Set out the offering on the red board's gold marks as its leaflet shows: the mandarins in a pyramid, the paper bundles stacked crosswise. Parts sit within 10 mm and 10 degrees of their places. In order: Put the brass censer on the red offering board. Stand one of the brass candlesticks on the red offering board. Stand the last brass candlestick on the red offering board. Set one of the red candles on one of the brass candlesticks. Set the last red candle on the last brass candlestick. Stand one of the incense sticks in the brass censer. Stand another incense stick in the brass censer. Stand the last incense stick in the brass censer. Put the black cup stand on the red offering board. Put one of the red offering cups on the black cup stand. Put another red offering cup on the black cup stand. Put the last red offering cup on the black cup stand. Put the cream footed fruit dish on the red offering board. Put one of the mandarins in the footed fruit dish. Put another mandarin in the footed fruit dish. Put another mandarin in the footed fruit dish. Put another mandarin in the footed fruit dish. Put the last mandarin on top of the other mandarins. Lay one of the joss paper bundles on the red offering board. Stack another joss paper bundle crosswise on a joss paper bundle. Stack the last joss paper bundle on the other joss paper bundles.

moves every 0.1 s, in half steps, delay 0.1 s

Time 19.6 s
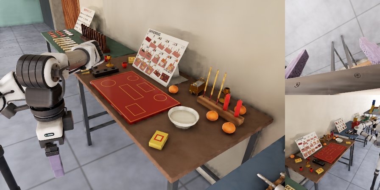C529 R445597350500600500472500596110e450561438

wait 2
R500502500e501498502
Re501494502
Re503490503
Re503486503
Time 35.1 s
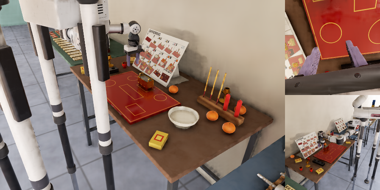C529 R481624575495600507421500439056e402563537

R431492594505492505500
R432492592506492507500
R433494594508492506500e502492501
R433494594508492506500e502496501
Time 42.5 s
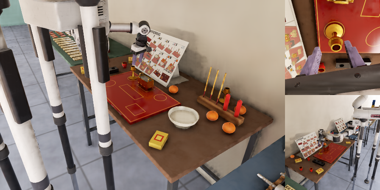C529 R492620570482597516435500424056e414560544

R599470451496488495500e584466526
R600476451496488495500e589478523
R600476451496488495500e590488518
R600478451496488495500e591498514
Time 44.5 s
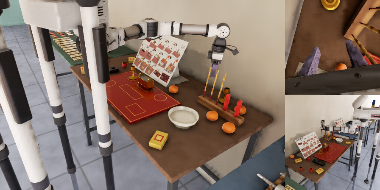C529 R596616516497600501472500404056e509558528

R583544462500490494500
R557546474
R530540487
R510524499499500498500
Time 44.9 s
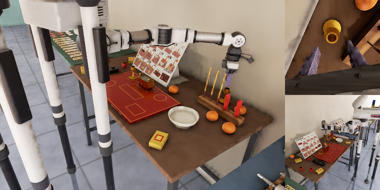C529 R613625508499600500478500402056e523563512

hold
hold
hold
R501516502
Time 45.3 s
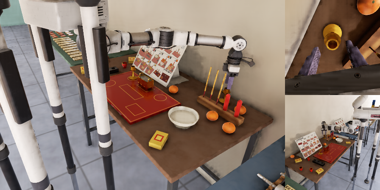C529 R614628508500600499478499402056e524564511

R501534502500500500460
R498540501500500500460
R498532501502500499460
R500518500
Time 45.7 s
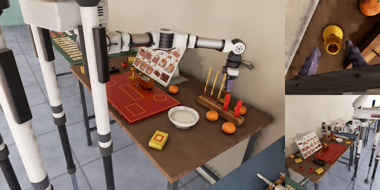C529 R614633508500600499479499402056e524567510

R502506499500500500460
R500500500500500500471
hold
hold
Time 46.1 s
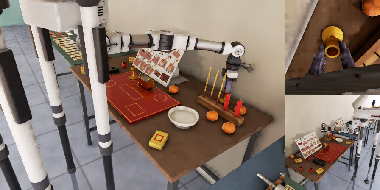C529 R614635508500600500479500402029e524568510

hold
R500484500
R500464500
R495434504
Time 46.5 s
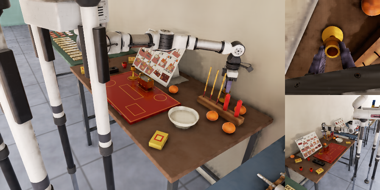C529 R614634508500600500479500402029e524567510

R487416506
R471412514
R456424521e456474552
R438444532e442482566
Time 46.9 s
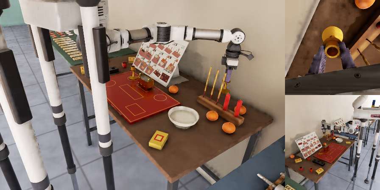C529 R610618510501600500479501402029e521560516

R425464538
R410484542
R404496544
R397506539
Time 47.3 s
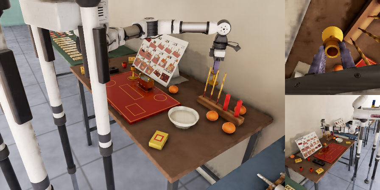C529 R593611518501600501478501402029e507557530

R393510534
R390512523
R389512511
R389514498498500501500e399518533
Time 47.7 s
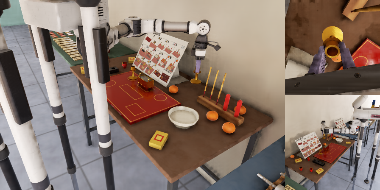C529 R571613524501600501478501402029e486558543

R390512487
R393512474
R393514466
R395516461
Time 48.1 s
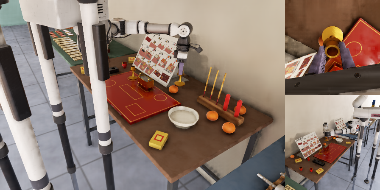C529 R548616521501600501479501402029e465561549

R399520458
R408530460
R422540466
R451544481
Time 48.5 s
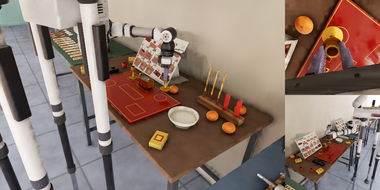C529 R528622514501600501479501402029e447563551

R479540491e482528497
R495524497
R499508498
hold
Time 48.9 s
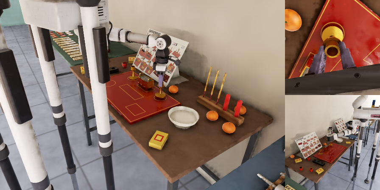C529 R524629512500600500479500402029e442569550

hold
R500506500
R500514500501500502500
R500516500
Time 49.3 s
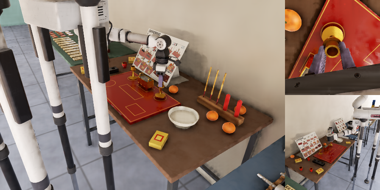C529 R523630512500600500479500402029e442569550

R500514500502500499521
R500510500
R500504500500500500500
R500502500
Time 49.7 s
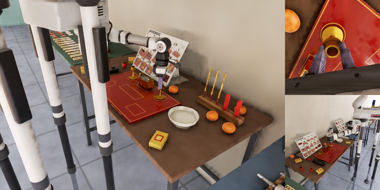C529 R523632512500600501479501402031e442570550

hold
hold
hold
hold
R500480500
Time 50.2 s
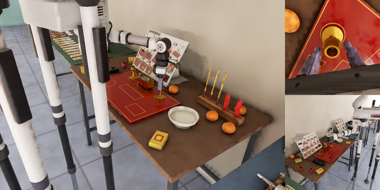C529 R523632512500600501479501402050e442570550

R503460497
R520448488500498500500
R543448475500496500492
R568456462500494500500
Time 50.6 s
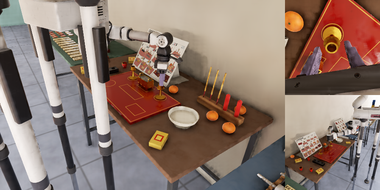C529 R526624510500600501480501402050e444566550

R586466451500492500500
R595474446500492500500
R598480443500492500500e617496480
R598484443500492500500
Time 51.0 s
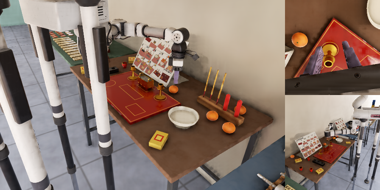C529 R544617500499600501485501401042e466562549

R596486444500492500500
R596486444499492498500
R598486443499492498500
R598488443501492498500
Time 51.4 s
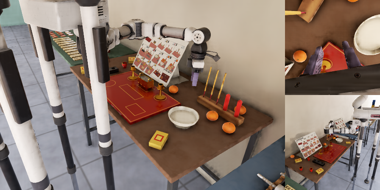C529 R564614487499600500491500400042e490561541

R599488445501492498500
R599488445499490498500
R599488445499490498500
R598492443499492498500
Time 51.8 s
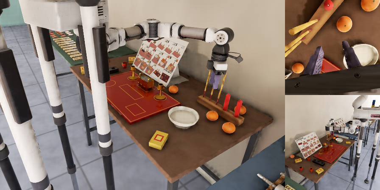C529 R585611475499600500498500400042e509558528

R597496446501492498500e574498417
R592506449501492498500e567502413
R583514456501494498500e555504416
R558524469499496498500e535508440
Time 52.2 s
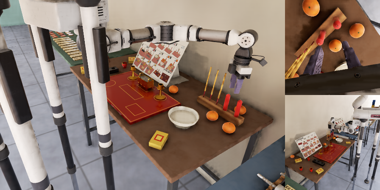C529 R604611463499600500503500400042e525557510

R529532486e520514467
R510524499
hold
hold
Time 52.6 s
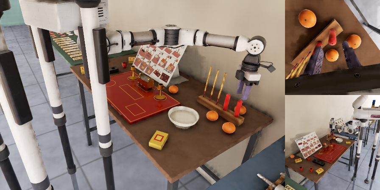C529 R610616460500600500505500400042e530559501

hold
R501516502
R501536502
R500556500
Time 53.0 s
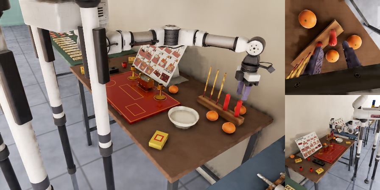C529 R610618460500600500505500400042e530560501

R500564500500500500460
R500554500500500500460
R500536500499500498460
R500516500499500498461
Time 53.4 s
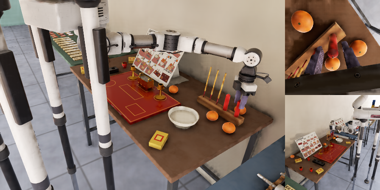C529 R610629460500600500505500400032e530566500

R500506500
hold
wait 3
R500486500
R500466500
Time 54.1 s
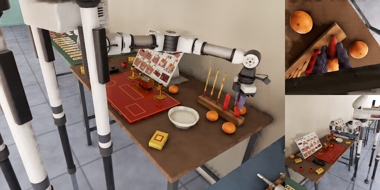C529 R610630460501600500505500400019e530567501

R498446501
R492438502
R468440505501496502500
R440446509501490502500
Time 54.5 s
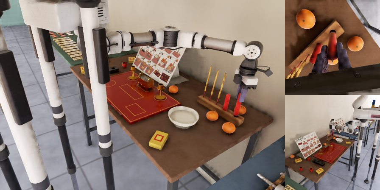C529 R609619461501600500505500400019e529562502

R416456513500486500500
R402462515498486501500
R396468515499486502500e441500573
R395474517501484502500e440502569
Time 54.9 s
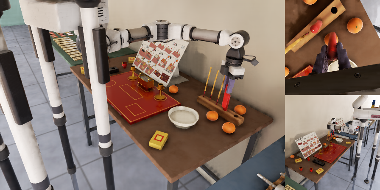C529 R591610463501600500514499401019e521557516

R396476521501484502500e437500563
R395476525499484502500
R398478535499484502500
R402476542501484502500
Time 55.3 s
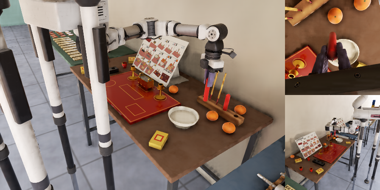C529 R570605468501600500525500403019e507557530

R406476549501484502500
R410476557501484502500
R415476568500486500500e395480548
R421476574498486501500e389460540
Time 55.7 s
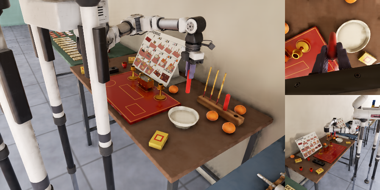C529 R551600479501600500536500407019e490555541

R427476579499484502500e387472534
R430478582501484502500
R432484584501484502500
R434488583500484500500
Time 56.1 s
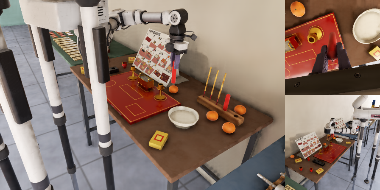C529 R535596496501600500546500411019e466550549

R440500573500488500500
R453514561500490500500
R473528537
R488534516
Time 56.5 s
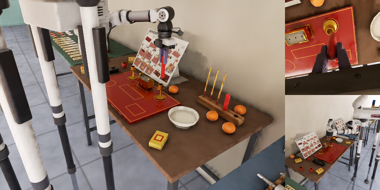C529 R524597511501600500554499416019e445552551

R497524503
hold
hold
hold
R500514500
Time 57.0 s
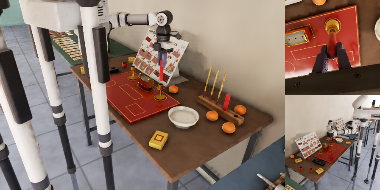C529 R523601512501600500554500416019e442554551

R499528502
R498530501
R500524500
R500518500
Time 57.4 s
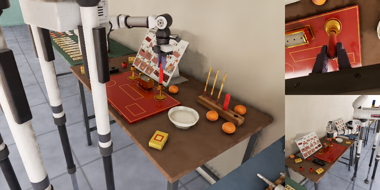C529 R523605512501600500554500416019e442556551

R500516500
R500518500
R500522500e500516500
R500520500e501516498
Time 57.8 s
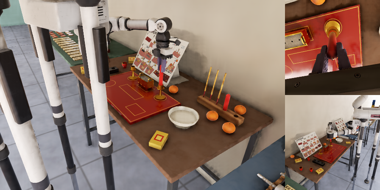C529 R523609512501600500554499416019e442558551

R500514500e500510500
Re500502500
R499504498
R500500500
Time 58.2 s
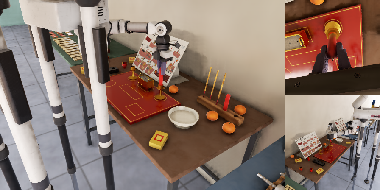C529 R523612512501600500554500416019e442561551

hold
R500500500500500500517
hold
hold
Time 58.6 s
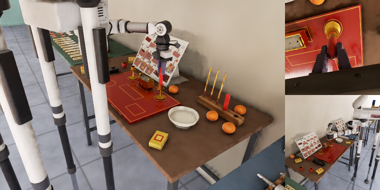C529 R523612512501600500554500416019e442561551

hold
hold
hold
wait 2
R500480500
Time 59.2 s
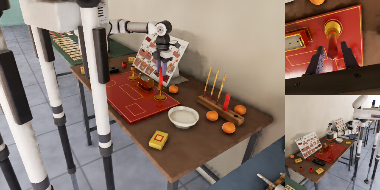C529 R523612512501600500554500416036e442561551

R500458500
R501436498
R506428492500496500506
R527442470500488500500
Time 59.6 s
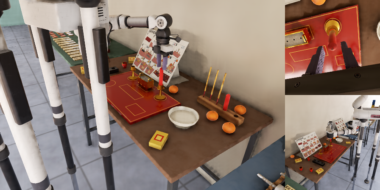C529 R523602511501600500554500416036e442556551

R547466445501478502500
R562490426501470502500e607476495
R570504418500466500500e615486488
R576514416499464498500
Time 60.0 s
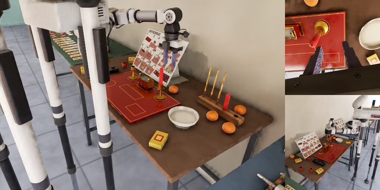C529 R534596499500600501568500426042e457549550

R579516418499462498500
R585518426500462500500
R592518437500464500500
R600520449499464498500
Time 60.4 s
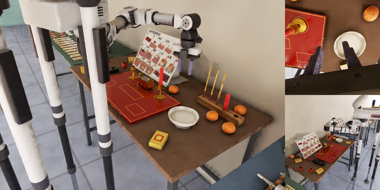C529 R551599483500600501585500447042e481546544

R605520460499462498500e594512451
R609520473499462498500
R610520486499464498500
R613520495500464500500
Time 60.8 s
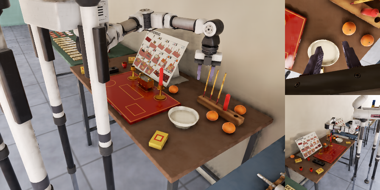C529 R573603475500600500596500472042e502548533

R612524500500464500500
R604534502501464498500
R592542503501468498500
R561544504501480498500
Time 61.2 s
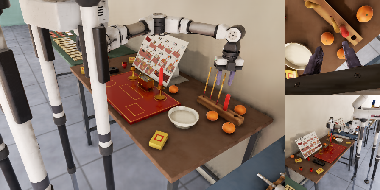C529 R595609473500600500600500498042e516550521

R532540503499490498500
R512526505
hold
hold
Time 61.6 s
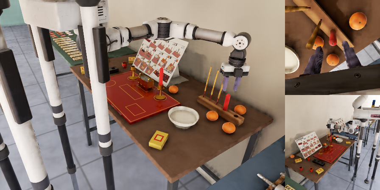C529 R602616474500600500600500505042e521554515

hold
R500516500
R500534500
R500554500
R500564500500500500460
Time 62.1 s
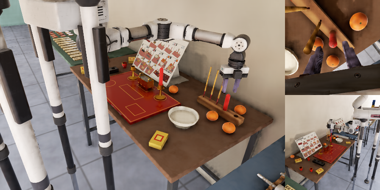C529 R602619474500600500600500505042e521556515

R500556500500500500460
R500536500499500498460
R501516502
hold
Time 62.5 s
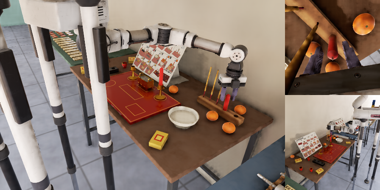C529 R602630474500600500600500505042e522561514

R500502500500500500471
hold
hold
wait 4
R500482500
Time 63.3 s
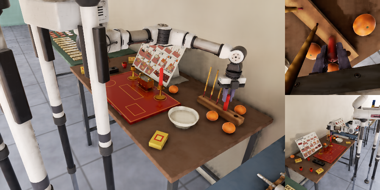C529 R602631474501600500600499505019e521562515

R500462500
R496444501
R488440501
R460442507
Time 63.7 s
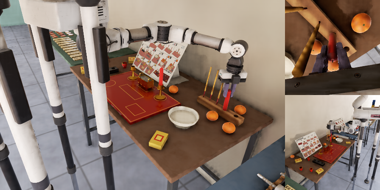C529 R601622474501600500600499505019e521558515

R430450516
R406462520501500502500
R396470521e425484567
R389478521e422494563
